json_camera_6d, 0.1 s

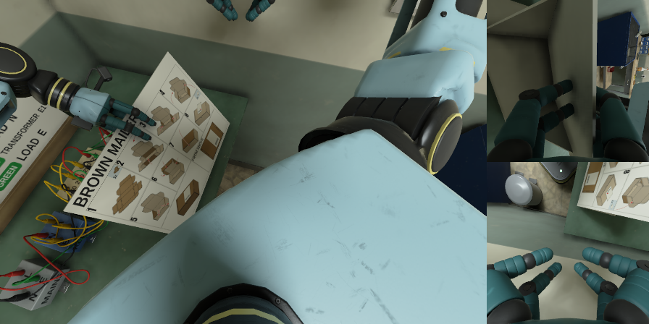R -5 -332 423, 0 38 93, -100 -4 1, 33, tips 19 -24 109, 19 24 109, -19 17 131, -19 -17 131. L -237 -78 442, 73 35 59, 63 -1 -78, 0, tips 19 11 131, 19 0 127, -19 3 123, -19 13 133. Base. Head -40 68. Camera 595, 0 -38 -93
{"right": {"position": [-0.005, -0.332, 0.423], "rotation": [-0.044, 0.926, -0.375, -0.999, -0.042, 0.013], "gripper": 0.033, "thumb": [0.019, -0.024, 0.109], "index": [0.019, 0.024, 0.109], "middle": [-0.019, 0.017, 0.131], "ring": [-0.019, -0.017, 0.131]}, "left": {"position": [-0.237, -0.078, 0.442], "rotation": [0.263, -0.938, 0.225, 0.628, -0.011, -0.778], "gripper": 0.000, "thumb": [0.019, 0.011, 0.131], "index": [0.019, 0.000, 0.127], "middle": [-0.019, 0.003, 0.123], "ring": [-0.019, 0.013, 0.133]}, "base": [0.000, 0.000, 0.000], "head": [-0.700, 1.180]}

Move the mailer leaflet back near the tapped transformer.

{"right": {"position": [-0.005, -0.332, 0.423], "rotation": [-0.044, 0.927, -0.373, -0.999, -0.042, 0.013], "gripper": 0.033, "thumb": [0.019, -0.024, 0.109], "index": [0.019, 0.024, 0.109], "middle": [-0.019, 0.017, 0.131], "ring": [-0.019, -0.017, 0.131]}, "left": {"position": [-0.237, -0.078, 0.442], "rotation": [0.261, -0.938, 0.228, 0.626, -0.015, -0.779], "gripper": 0.001, "thumb": [0.019, 0.012, 0.131], "index": [0.019, -0.001, 0.125], "middle": [-0.019, 0.006, 0.121], "ring": [-0.019, 0.010, 0.132]}, "base": [0.000, 0.000, 0.000], "head": [-0.699, 1.180]}
